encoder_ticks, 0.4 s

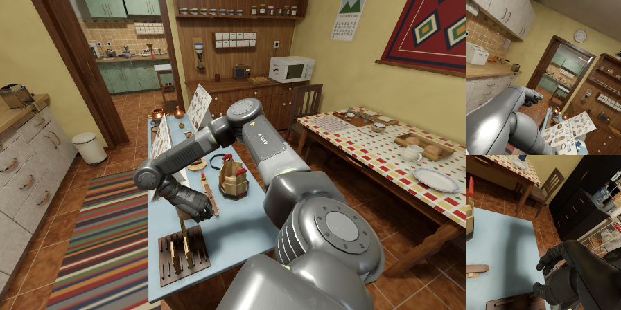R joints 97 45 -117 102 108 -103 -148, 333 -292 174, -3 -8 -100, -92 -40 5, 20, tips 15 30 125, 24 64 125, 7 64 126, -10 40 66, -21 40 59. L joints 50 12 -16 118 42 -71 74, 498 12 527, 22 -93 -28, -96 -14 -26, 96, tips 15 12 123, 21 -106 124, 4 -106 125, -13 -107 122, -28 -104 102. Torso joints 381. Base. Head -55 37. Camera 43 -72 687, 46 -65 -60, -81 -58 0
3146,2557,715,3211,3279,878,367,20,15,30,125,24,64,125,7,64,126,-10,40,66,-21,40,59,2619,2188,1862,3395,2521,1244,2894,96,15,12,123,21,-106,124,4,-106,125,-13,-107,122,-28,-104,102,381,0,0,2048,1428,2469

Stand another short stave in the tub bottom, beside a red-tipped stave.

3148,2467,710,3288,3217,868,352,20,15,29,125,24,64,125,7,64,126,-10,40,66,-21,40,59,2620,2188,1863,3395,2521,1243,2895,96,15,12,123,21,-106,124,4,-106,125,-13,-107,122,-28,-104,102,380,0,0,2048,1427,2470
